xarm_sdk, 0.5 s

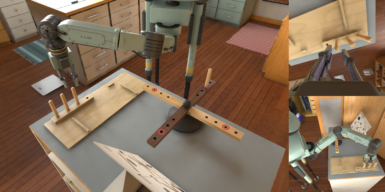R 664 -345 160, 0 0 -100, 74 -67 0, 30. Base. Camera 1224 162 685, -71 -22 -67, -27 96 -2
arm.set_servo_cartesian([663.7, -344.8, 159.7, -180.0, -0.1, 48.0])
arm.set_gripper_position(209)
base.move(0.0, 0.0, 0.0)

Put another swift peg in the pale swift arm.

arm.set_servo_cartesian([664.9, -344.8, 124.5, -180.1, -0.1, 48.0])
base.move(0.0, -0.1, 0.0)
